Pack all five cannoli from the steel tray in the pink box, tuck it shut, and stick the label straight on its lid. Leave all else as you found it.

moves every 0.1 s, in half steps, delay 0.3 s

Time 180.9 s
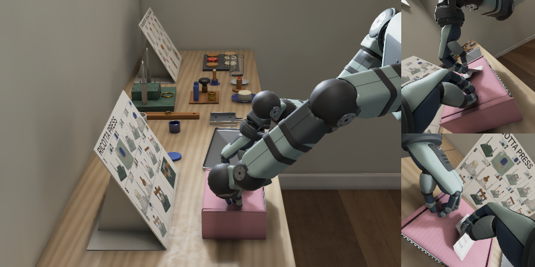C523 R520667578514598488402515510000t513538602i514545604m501544605r490540602e586649632 L520675561528591531523525406006t513470604i517451605m504451605r490455601e562593507

R505490508486506503500 L506510500r499495503
R505490510483508505500 L505512498r499494503
R505490510485508507500 L505514498t500502501
R506490513485508507500 L505518498r499493503
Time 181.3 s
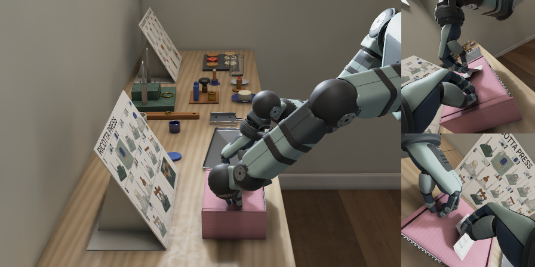C523 R521666578513598485402515511000t513538602i514545604m502544606r490541602e588650633 L520675560528591531523525406005t513469604i517451605m504451605r490454600e562593507

R506492513485508505500 Lt500503501r499493504
R504494512483508505500 L504520499r499492504
R503494514483508505500 Lt500504501
R505494515485508505500 Lr498491504
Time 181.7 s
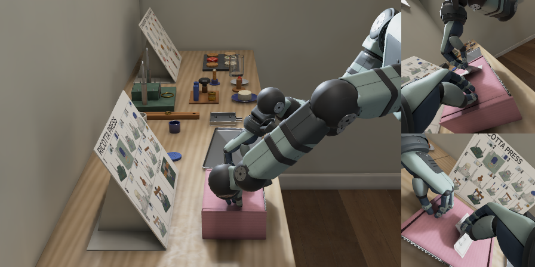C523 R522664580507596473402512514000t513538602i514545604m502544606r490541602e592654636 L520675560527591531523525406004t513468604i517451605m504451605r490453600e562593507

R505496515485508505500 Lt499505501
R505498515485508505500 Lr498490505
R505498515486508503500t504524486m502489494r500499500 Lt499506501r498489505
R505500515486508503500 Lr497489505
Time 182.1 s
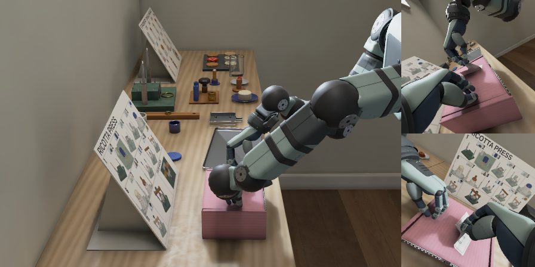C523 R523663583502593463402509518000t513538602i514545604m502545606r490541602e597657638 L520675560527591531523525406004t513468604i517451605m504451605r490454601e562594507

R505502515486508503500 Lr497488505
R503500510490506503500 Lt499506501r497487505
R501500504 Lr497486505
Lt499506501r497486506
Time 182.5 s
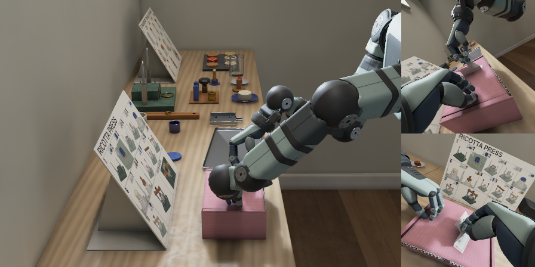C523 R524663585496588453403508523000t513538602i515545604m504546607r490540602e604660639 L520675560527591531522526406005t513469604i517451605m504451605r490454601e562594507

Lr497485506
Lr497484506
R501496503 Lt499503501i500501500r498490504
R501492504 Lt500496499i500503499r499495502
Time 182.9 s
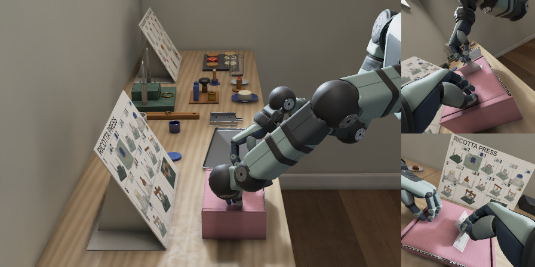C523 R524663586494587450403507524000t513538602i515545604m504546607r490540602e605660639 L520675560527591531523526406006t513470604i517451605m504451605r490454601e562594507

R499488504 Lt500491497i500505498m500502499r500497501
R499484504
R500490506 Lt500503501i500497501m500500501r499497502
R501490504t503521487i502482491 Lt500506502
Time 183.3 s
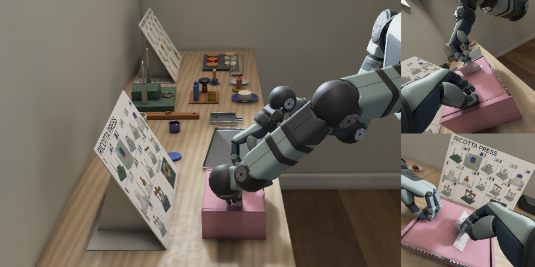C523 R524662586494587451403508524000t514539602i515546604m504545606r490540602e604660639 L520675560527591531523526406004t513469604i517453605m504451605r490453601e562594507

Lm500498501
Lm500498501r499495503
R499500502 Lt499504501m500497501r498495504
Rt501521487i499481490 Lt499505502m499497502r498494504
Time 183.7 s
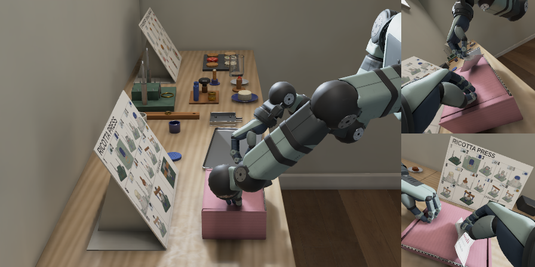C523 R524659587494587450403508525000t515540601i516547604m504544606r490540602e603660639 L520676561527591531522526406002t513467603i517452605m504453604r490455599e562594507

Lr498493505
Lt499506502r498492505
R498502499 Lr498491505
R497504501 Lt499507502r498490506
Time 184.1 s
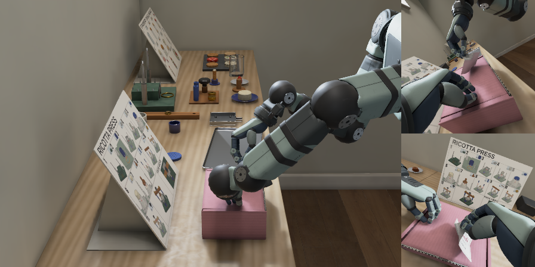C523 R525659587494587450403508525000t516540601i518547604m504544606r490540602e603660639 L520676561527591531522526406003t513467604i517451605m503451605r490455599e562594507

R497502501 Lr498489506
L505520498t499507501r498488506
Lm501501499r498487505
Ri498480490 Lr498486505
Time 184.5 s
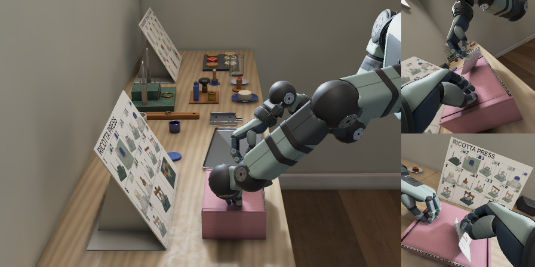C523 R524660587494587451403508525000t516540601i518547604m504544606r490540602e603660639 L520675560527591531522526406005t513468605i517451605m503450606r490455601e562594507

R497496501502500501500 Lt499506501r497486505
R497488503505500504500 Lr497485505
R499486504507498509500 L506520500r497485505
R499484504507498509500 Lr497484505
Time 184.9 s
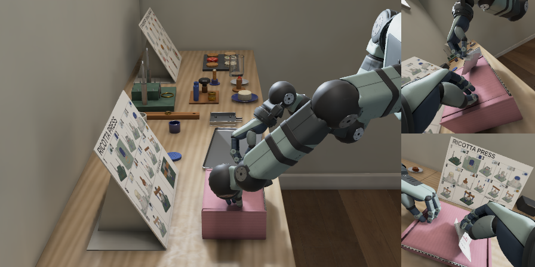C523 R524659587494587451403508525000t516540601i518547605m504544606r490540602e603660639 L520675560527591531523526406006t513470604i517451605m504451605r490454601e562594507

R499484504506500506500
R499484504506500506500 L504518501r497484505
R497484503509500510500 Lr497483505
R497486501510500512500 Lt498505501
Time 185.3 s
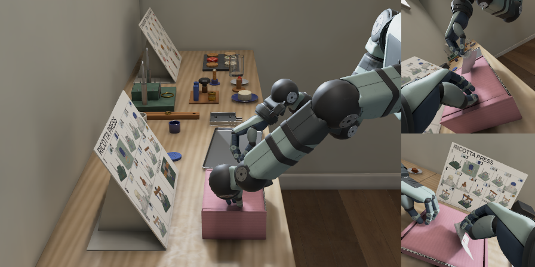C523 R524656587490589455403501524000t516540601i517547605m504543606r490540602e598658645 L520675560527591531523526406006t513470604i517451605m504451605r490453602e562593507

R497488501512500513500 L506518502r497483505
R498490499514498516500 Lt498504501
R498492495517498519500 L506516502r497482504
R498494493520498522500t501520488i500479489m500492495 L503514503
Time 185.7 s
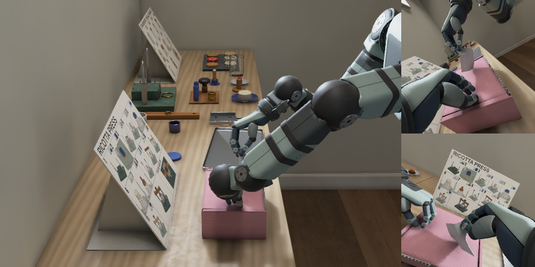C523 R524653587482591462403491524000t516540601i517547605m504543606r490540602e590653654 L520675560527591531523525406007t513471604i517451605m504451605r490453602e562593507

R498496493523498525500 Lr497483504
R498498493523498525500 L505512504r497488503
R498498493523498525500 Lr498492502
R501500492523498523500 L505510504t497503501r498494502
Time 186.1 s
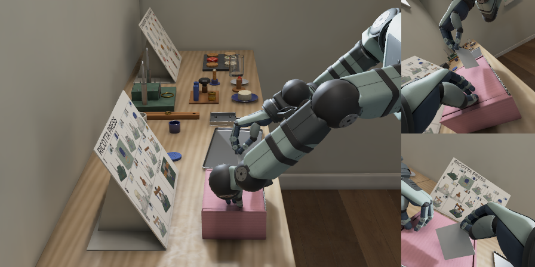C523 R523652586469592475406473520000t516540601i516547605m505543605r490540602e575636664 L520675560527591531523525406007t514471605i517451605m504451605r489445604e562593507

R502500490523498523500 L505508504r499496502
R500502489525498526500 Lt497502500r499498502
R500504489525498526500 L503508503t497501500r499500501
R500506487523498525500 L506508502r500500501
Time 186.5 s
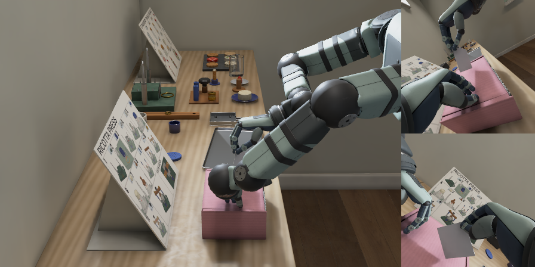C523 R522652585452587490413453513000t516540601i516547605m505543605r490540602e563616661 L520675560528591531523525406008t513472605i517451605m504451605r488443604e562593507

R498510487523500525500 Lt497500500r500501500
R497512484525500526500 Lt498499499r500501500
R500512483525498524500 Lr500503500
R499512485525498526500 Lt498499499r501504499
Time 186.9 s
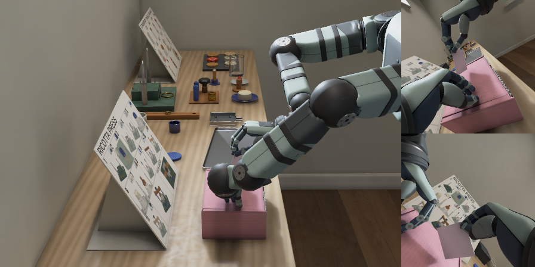C523 R521653582435576505424435501000t516540601i516547605m505543605r490540602e558604647 L520675560528591531523525406008t512472605i517451605m504451605r488444605e562593507

R499514485523500525500 Lt501499500r501505499
R500514483523500525500t500520488i500479488m499493496 Lt502499500r501506498
R500514483523498525500 Lt502499500r501507498
R499514485523498525500 Lr501508497
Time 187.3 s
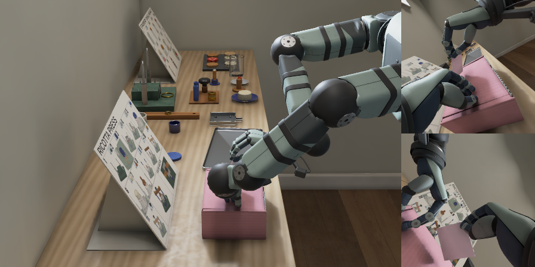C523 R519655579421559517439422487000t516540601i516547605m505543605r490540602e559602633 L520675561528591531523525406007t510471604i517451605m504451605r489445604e562593507

R500510489519500519500 Lr501508497
R500504494 Lr500508497
Lr500507498
R501500503500500500500
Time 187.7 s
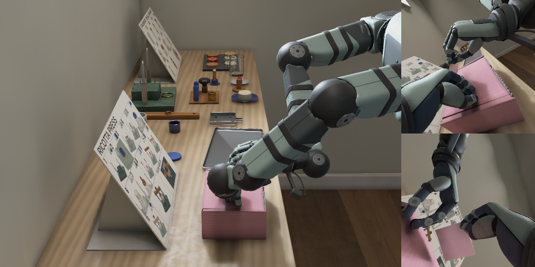C523 R518658576412539525454416472000t516540602i518546604m503543605r490540602e563605622 L520675561528591531523525406006t512470604i517451605m504451605r490448603e562593507

hold
R508506503501496498500
R516520504501490496500
R521530506501488492500t500520489i499478488
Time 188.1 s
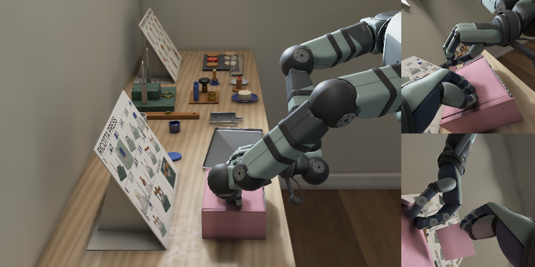C523 R518658575411537526456415470000t516539602i518546604m503543605r490540602e563606622 L520675561528591531523525406006t512470604i517451605m504451605r489452602e562593507

R522530504500490487500 Lr500504499
R518528504500494481500
R514524503499498474500 L503506497
R510522502498500470500 Lr500503499
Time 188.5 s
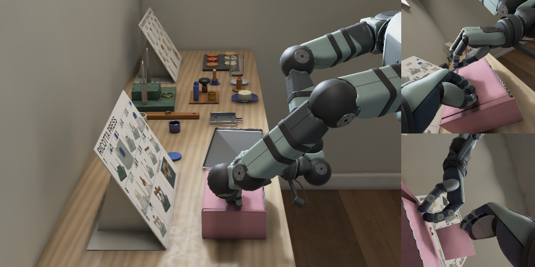C523 R521662575411540521455417467000t516539602i517546604m503543605r490540602e563606622 L520675561528591531523525406006t512470604i517451605m504451605r489452602e562593507

R506520500498500470500
R504514501500500477500
R502506501500498489500 Lr501503500
Lr501502500
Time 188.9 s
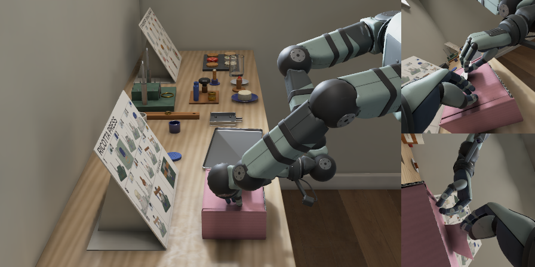C523 R524668575419556519441426466000t515539602i516546604m503543605r490540602e561607627 L520675561528591531523525406006t512470604i517451605m504451605r489452602e562593507

R500498500500500500500
hold
Lr499502500
hold
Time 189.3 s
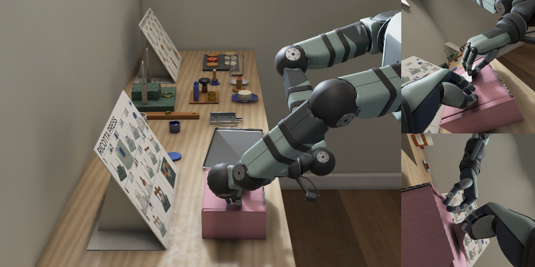C523 R525671575425564518434433466000t515539602i516546604m503543605r490540602e561608632 L520675561528591531523525406006t512470604i517451605m504451605r490452602e562593507

R503498503 Lr499501500
R503498503
Rt499520488i500478487m501494497
R501498503
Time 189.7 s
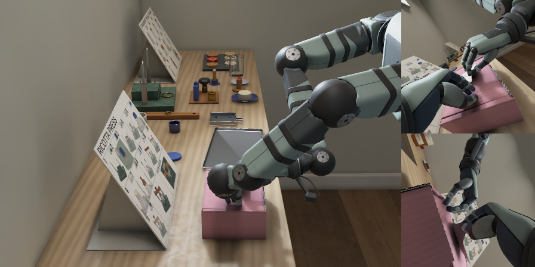C523 R525670575426564518434433466000t515539602i516546604m503543605r490540602e561608632 L520675561528591531523525406006t513470604i517451605m504451605r489452602e562593507

hold
hold
R499500497500506500500
R496502494498512499500 Lr500500501
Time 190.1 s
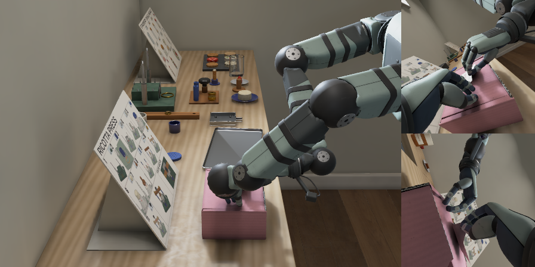C523 R525670576426564518434433466000t515539602i517546604m504543606r490540602e561608632 L520675561528591531523525406006t513470604i517451605m504451605r489452602e562593507

R498504495499510497500
R501506498
R501506503
R503506503
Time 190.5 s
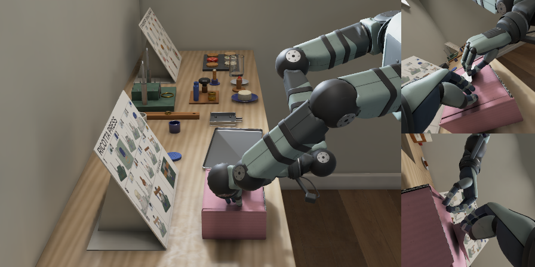C523 R524671575427565522432433471000t515539602i517546604m504544606r490540602e562612631 L520675561528591531523525406006t513470604i517451605m504451605r490452602e562593507

R502506501499500497500
R502504501
R502502501
Rt499520489i499477486m500494497
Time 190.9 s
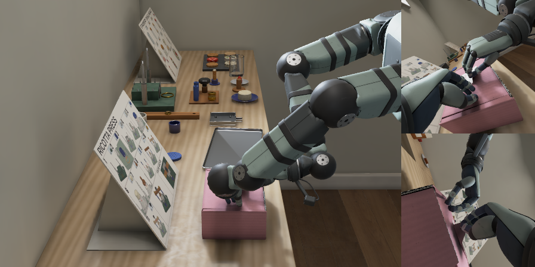C523 R525672575428565523431434471000t515539602i517546604m504544606r490540602e562613631 L520675561528591531523525406006t513470604i517451605m504451605r490451602e562593507

hold
Lr500499500
hold
Lr499499500
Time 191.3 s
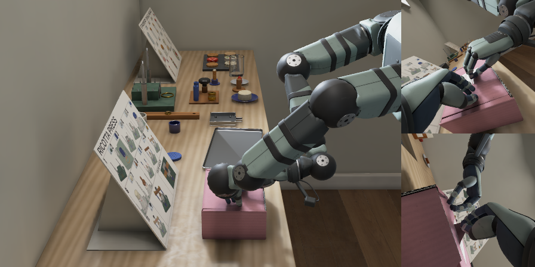C523 R525673575428566522430434471000t515539602i517546604m503543606r490540602e562613631 L520675561528591531523525406006t513470604i517451605m504451605r490452602e562593507

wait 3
L490486505492502504500t500502500i500499500m500499500r500499501
L476470513485506507500t500503500i500498500m500498500r500497501
L478470520479510512500i500497500m500497500
L491484520473514516500i500498500
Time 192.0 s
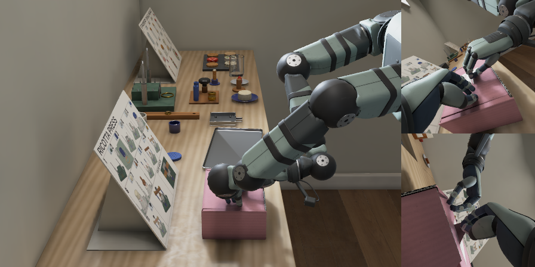C523 R525673574428566522430434471000t515539602i517546604m503543606r490540602e562613631 L520675561528591530523524406006t513470604i517451605m504451605r489451602e562593507

L497488520470516517500t500503500i500497500m500497500r500498500
L497490520470514517500t500502500i500498500m500498500
L497490520470514517500t500503500i500497500m500497500r500497500
L497492520470516517500
